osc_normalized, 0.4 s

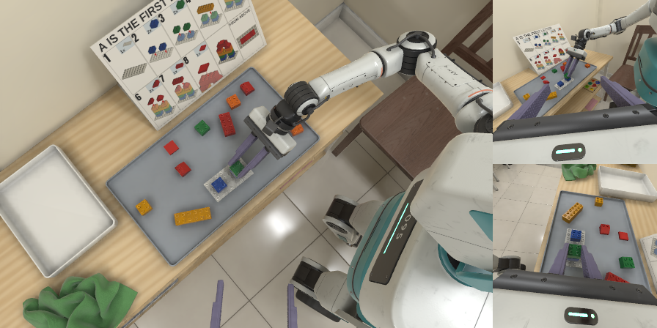R 483 -12 61, 25 67 -69, 94 -35 0, 30. L 303 221 243, 41 -82 -41, -89 -46 2, 128. Camera 357 168 1029, 11 -20 -97, -86 -50 0

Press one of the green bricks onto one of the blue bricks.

[0.002, 0.003, -0.045, -0.007, 0.012, 0.000, 1.00, 0.000, 0.000, 0.000, 0.000, 0.000, 0.000, -1.00]
